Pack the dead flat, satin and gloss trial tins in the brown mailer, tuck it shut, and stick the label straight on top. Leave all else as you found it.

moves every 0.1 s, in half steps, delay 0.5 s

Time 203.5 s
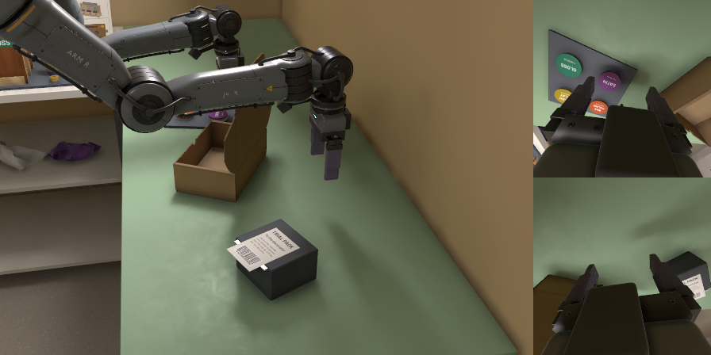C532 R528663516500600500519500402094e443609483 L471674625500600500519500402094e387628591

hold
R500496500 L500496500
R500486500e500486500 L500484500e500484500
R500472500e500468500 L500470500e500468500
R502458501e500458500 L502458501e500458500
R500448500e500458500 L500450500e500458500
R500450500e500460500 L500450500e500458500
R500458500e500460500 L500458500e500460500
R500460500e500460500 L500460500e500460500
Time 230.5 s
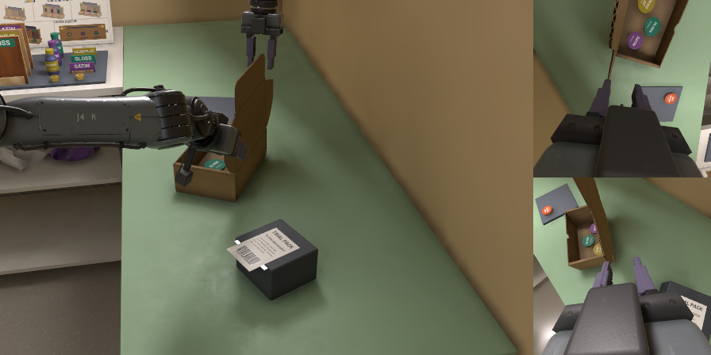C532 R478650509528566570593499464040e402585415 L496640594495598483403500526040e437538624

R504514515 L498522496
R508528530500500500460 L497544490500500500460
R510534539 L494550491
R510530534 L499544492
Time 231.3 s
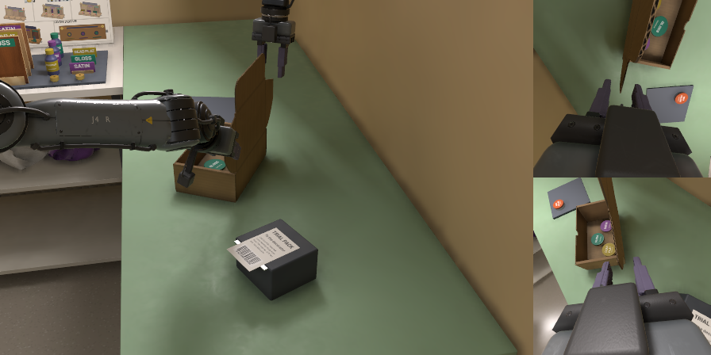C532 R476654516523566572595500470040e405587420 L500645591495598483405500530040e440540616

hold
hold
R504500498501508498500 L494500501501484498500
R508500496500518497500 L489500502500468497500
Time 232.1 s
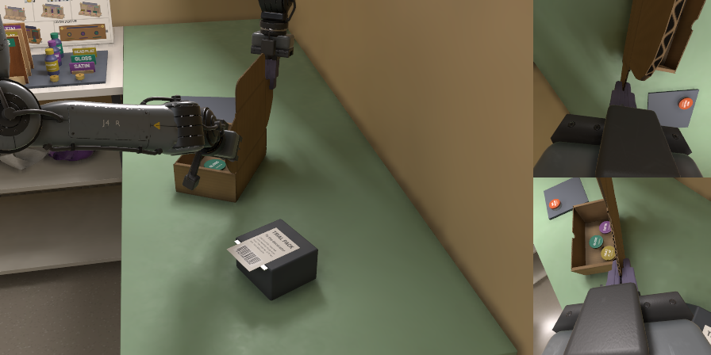C532 R477659520523566572595500470006e407590424 L500651590495598483405500530003e440544612

R508502499501522496500 L485500497497462498500
R508502499501522496500 L486502495497464498500
R508502499501522496500 L487502494497464498500
R507502500501522496500 L486500492497462498500
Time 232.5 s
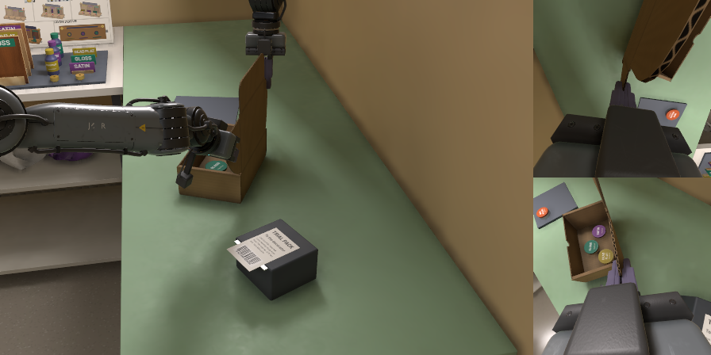C532 R479659520534565568590498456006e401591425 L497651590502598483400502505003e435546623

R509502501501522496500 L486502492497464498500e479508519
R509502501501522496500 L487502491497464498500e481508516
R510502500501522496500 L488502489497464498500e481512513
R509502501502520497500 L488502486497464498500
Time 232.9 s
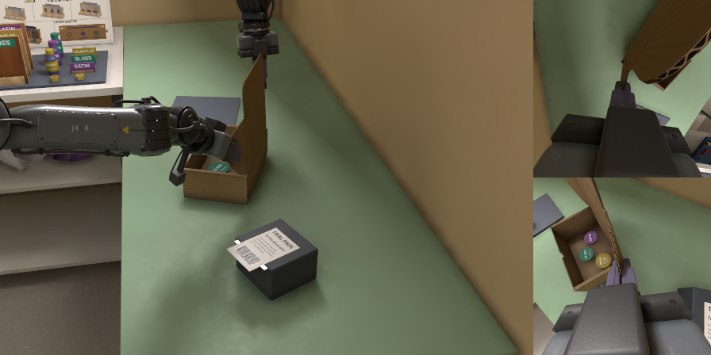C532 R481659519546564561582496443007e394593428 L494651590509598483403505477002e429548630

R509502501502520497500 L488502486497464498500
R510502502501522496500 L489502485495464497500
R509502504502522494500 L488502486495464497500
R508504503503520495500 L489502485495464497500
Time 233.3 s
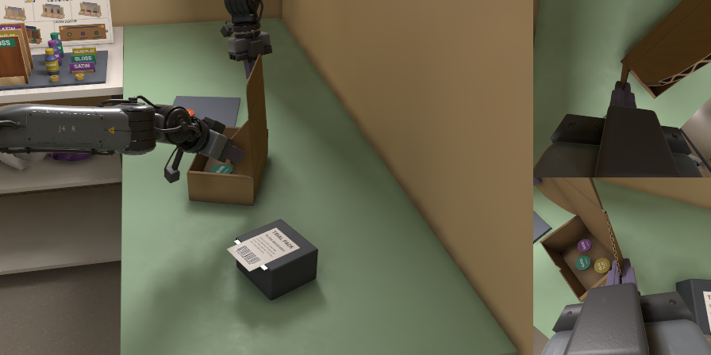C532 R483659519557562553571495430007e388595432 L491651588516597485414506450002e423551635

R509504501503520495500 L490502483496464495500
R510504502502522497500 L491502481496464495500
R509504504502522497500 L492502484495466497500
R509504504503520495500 L493502483493466495500e493514495
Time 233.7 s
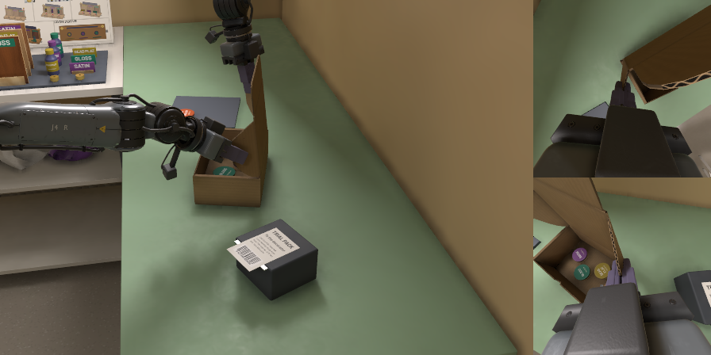C532 R485659519567560545559494419006e384597438 L488652585522597488431507427002e419554636

R510504502503520495500 L492504480495464494500
R512504504502520497500 L495502479496464495500
R512502504504522498500 L495502479495466497500
R512504504505520496500 L497502480493466495500
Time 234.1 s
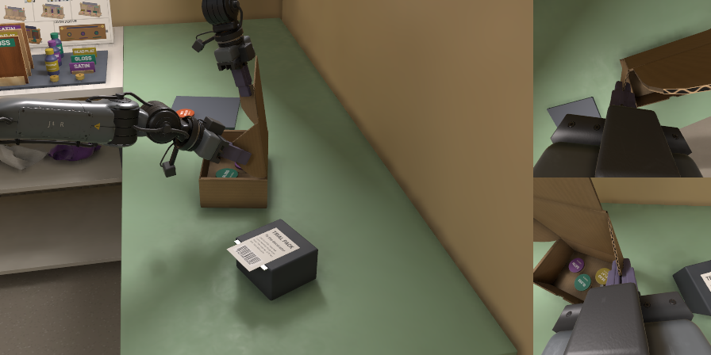C532 R486660520575556535545495411006e380598446 L485652582528596493455506411002e416558637

R512504504505520496500 L497502480495464494500
R510504502505520496500 L498504479495466494500
R505508503507516490500 L493508483495474487500
R499512502507510480500 L488512486498482479500e480506511
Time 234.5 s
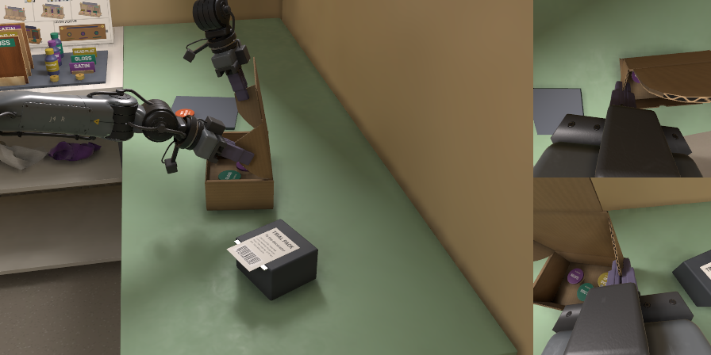C532 R488661521582552524531496405006e379600456 L484653578533594498481505402002e415562635

R491516499504504473500 L480518491502494472500e481494523
R485518497503498468500 L476522493506504467518e490484525
R485520497501492467500 L474524499509508467500e508476516
R488520496500490468500 L476524503509512470500
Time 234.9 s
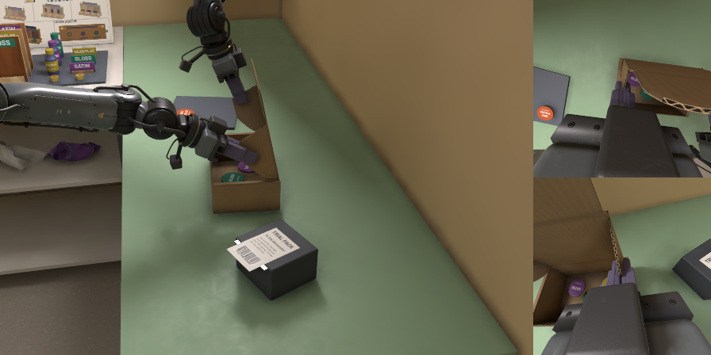C532 R491661521586549513515499401006e379600465 L483653574536593504509501400002e413567631

R494512498499492480500 L487514505507508480500
hold
hold
R500502500
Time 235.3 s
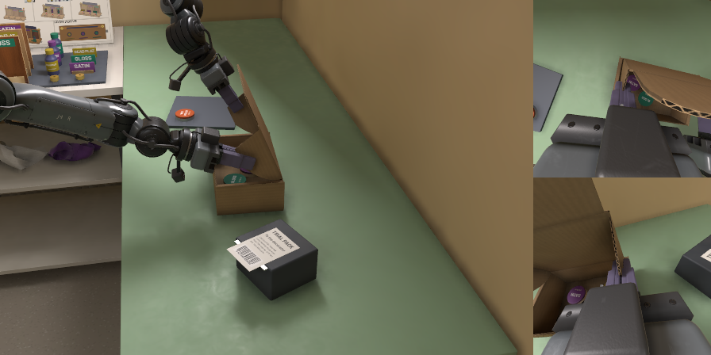C532 R490664521595530511511501401006e380600469 L480657571554583508516499401002e410567634

hold
hold
L471464497504506501528
L444430490509512501500
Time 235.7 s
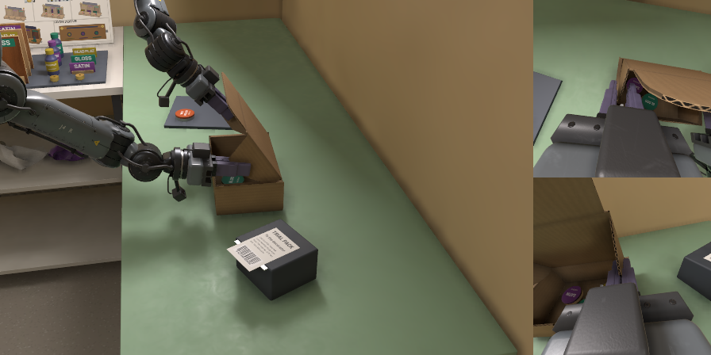C532 R488667520597516516516498401006e383600471 L476660572567574509511501401020e414564634

L445424488518524505500e508454530
L457430485529536508500
L464430485534542507500
L464432482536542508500
L474436482536542508500
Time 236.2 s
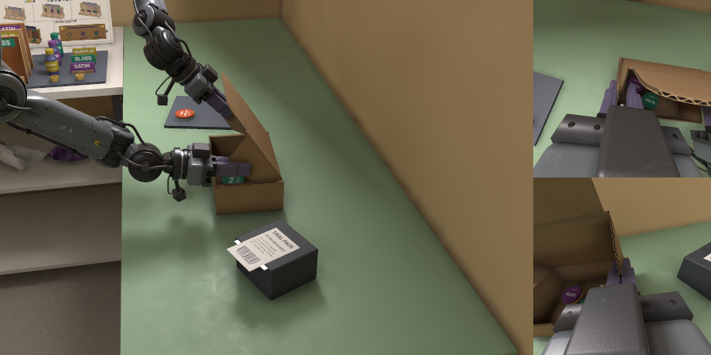C532 R488667520597515516517498401006e383600471 L474657571567574508509503400020e413562636

L486442478533542509500
L506454477531540507500
L522468479530536506500
L543472474530538506500
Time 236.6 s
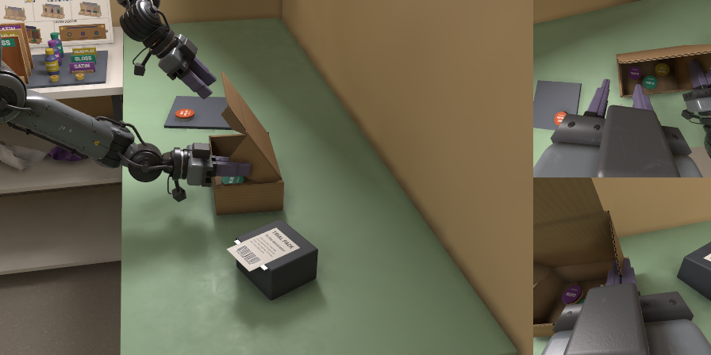C532 R488667520597515516517498401006e383600471 L463641568565576506485522404048e415553642

L557474471533540506500
L564476472534540507500
L567478471534540507500
L563502476534542507500
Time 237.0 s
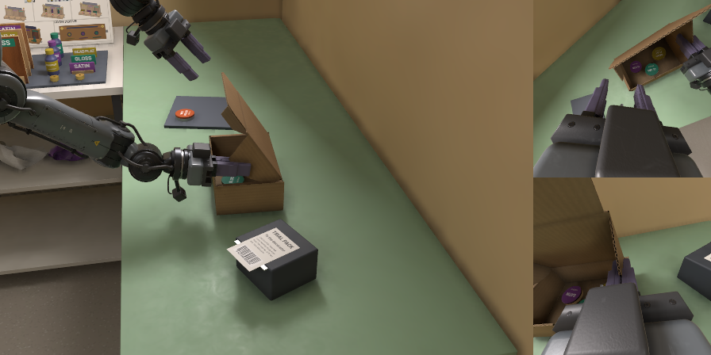C532 R488667520597515516517498401006e383600471 L460628564563578506454543422048e404561644

L564530486533542506500
L547532499524530504500e580438515
L519516504510512502500
hold
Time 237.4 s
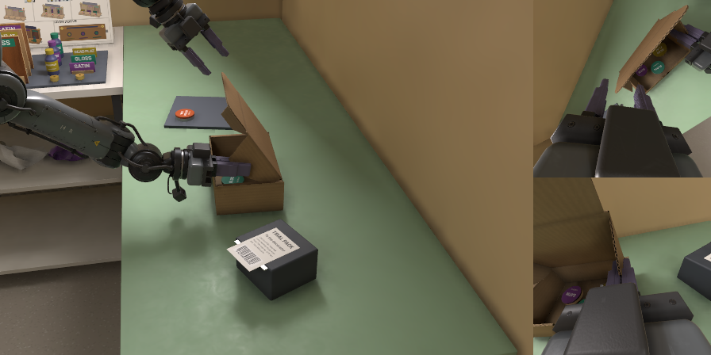C532 R488667520597515516517498401006e383600471 L472622557560580506432555452048e397581628

hold
L496504499
L479522495500500507500
L463540494497500515500
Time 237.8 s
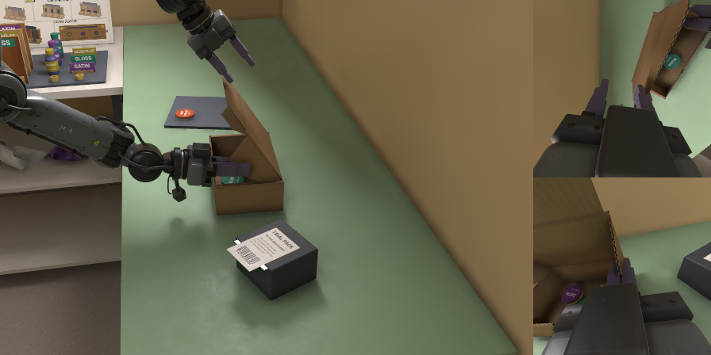C532 R488667520597516516517498401006e383600471 L484626554558581508420559488048e412575622

L464548492497500518500
L475550494497500518500
L487556498497500518500
L497558500497500518500
